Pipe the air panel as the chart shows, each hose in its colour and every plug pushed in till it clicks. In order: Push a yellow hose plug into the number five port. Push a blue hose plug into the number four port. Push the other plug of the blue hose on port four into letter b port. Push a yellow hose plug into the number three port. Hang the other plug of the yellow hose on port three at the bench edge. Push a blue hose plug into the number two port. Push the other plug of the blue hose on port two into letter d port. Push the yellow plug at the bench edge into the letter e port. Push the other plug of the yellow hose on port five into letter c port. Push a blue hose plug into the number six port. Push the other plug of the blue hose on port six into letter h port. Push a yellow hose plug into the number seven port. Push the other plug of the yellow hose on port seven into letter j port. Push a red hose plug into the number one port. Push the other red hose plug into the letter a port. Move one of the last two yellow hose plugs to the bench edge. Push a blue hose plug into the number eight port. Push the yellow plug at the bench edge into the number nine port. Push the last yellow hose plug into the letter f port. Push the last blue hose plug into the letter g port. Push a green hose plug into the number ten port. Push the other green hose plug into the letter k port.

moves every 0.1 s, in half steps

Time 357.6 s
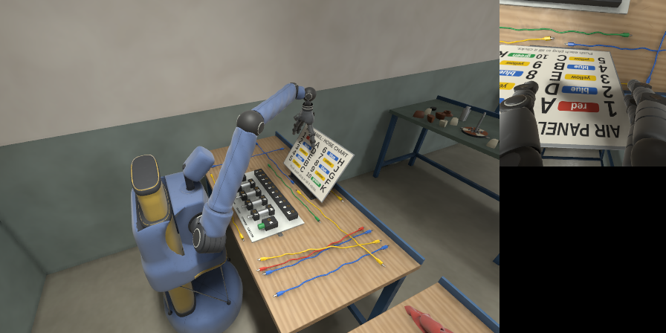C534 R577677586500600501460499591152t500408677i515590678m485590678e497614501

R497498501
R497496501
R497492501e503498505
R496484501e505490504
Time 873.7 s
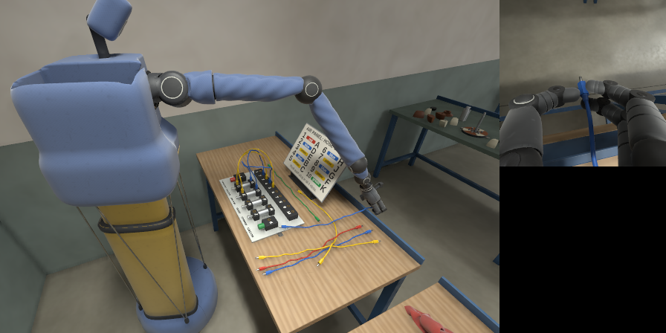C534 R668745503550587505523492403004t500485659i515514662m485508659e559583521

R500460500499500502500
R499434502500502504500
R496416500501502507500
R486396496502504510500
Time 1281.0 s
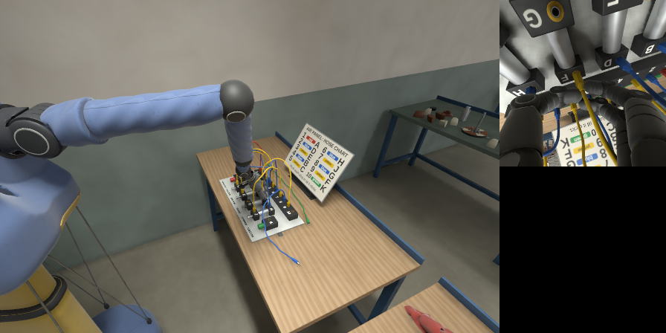C534 R516727521542584535483469594000t500488657i515510661m485504658e485561428

R499502493t500504498
R499506491m500498499
R499514491t500503499m500499500
R500520494t500501500i500495499m500501501
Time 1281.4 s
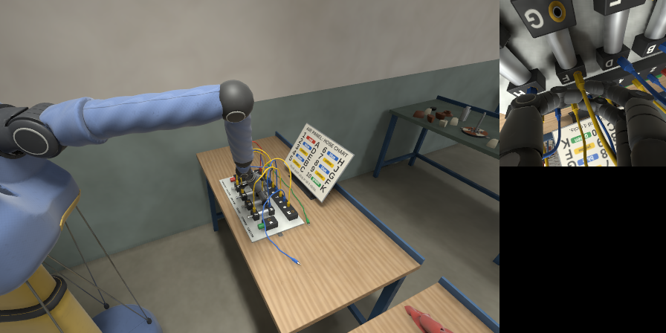C534 R516727521542583536483468593000t500489656i515511660m485503658e485561428

R500526496
R500528496
R500524496
hold
hold
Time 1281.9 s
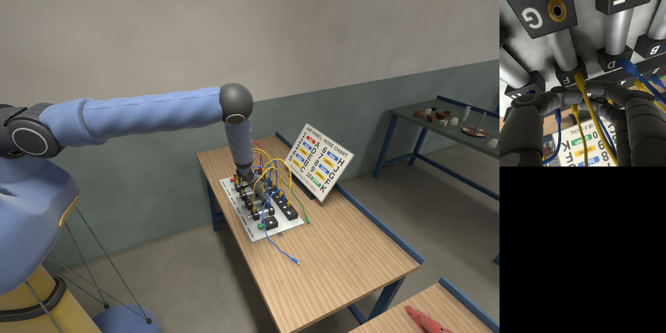C534 R517729521542584536484468593000t500489656i515512659m485504659e486563428

hold
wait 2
R497506497
R497496497
R499492497
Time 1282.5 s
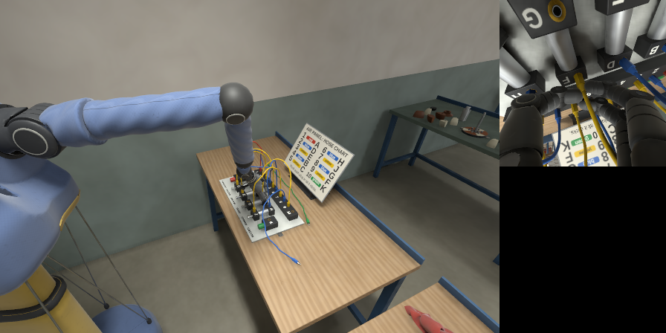C534 R517729521541584535484469594000t500489657i515511660m485504659e485563428

R499492497
Ri500495498
R500496496500500500500i500495498m500499500
R499502497t500502499i500494497m500498499
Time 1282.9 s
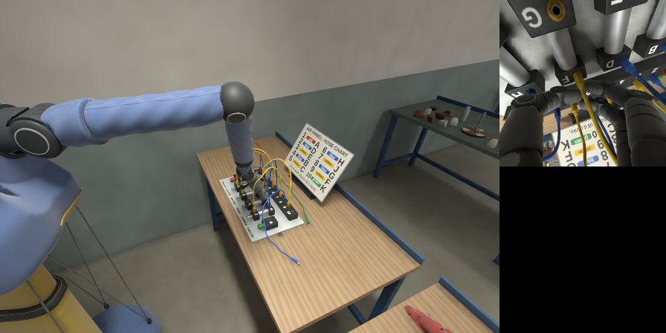C534 R517728521542584535484469594000t500488658i515511661m485504659e485562428

R501508498t500503499
Ri500493497m500498499
R500508496t500501500i500495499m500499500
Rm500501500
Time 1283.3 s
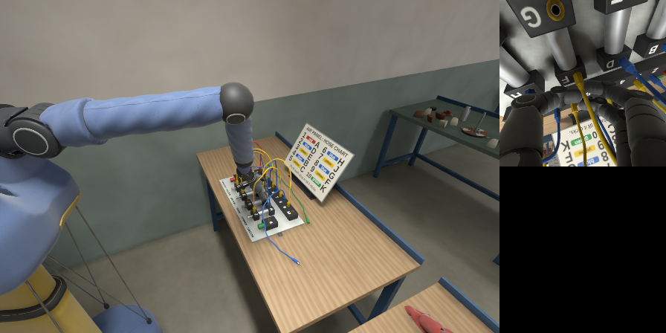C534 R517728521541584536484468593000t500489657i515511660m485503659e486563428

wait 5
Rt500500501i500497499m500501500
Rt500494501i500504500m500509501
Rt500487503i500511500m500518501
Rt500485502i500513500m500519501
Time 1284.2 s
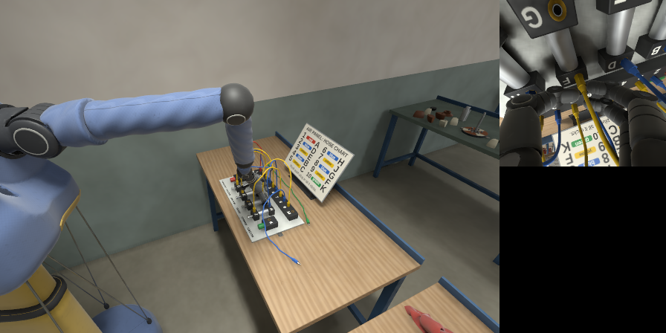C534 R517730521541584535484469594014t500480659i515517660m485516660e486563428

Ri500512500
Ri500506500
Rt500499500
hold
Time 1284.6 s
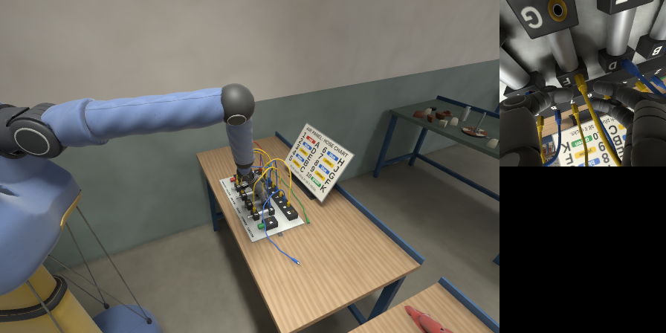C534 R517730521541584535484469594029t500473659i515525660m485525660e486563428

hold
hold
hold
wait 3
R494488498
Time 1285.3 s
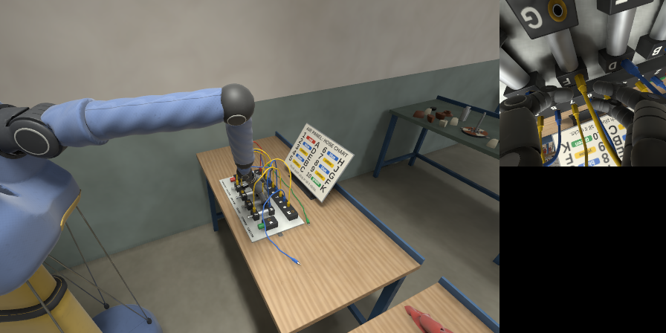C534 R517730521541584535484469594029t500473659i515525660m485525660e486564428

R487478495
R476464490
R465452485
R452440480e491444505
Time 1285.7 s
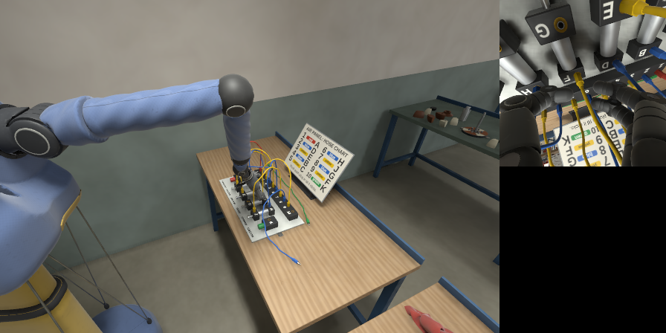C534 R512722519541584535484469593029t500473659i515525660m485525660e485557428

R439432474
R431424473
R433422474
R437420475
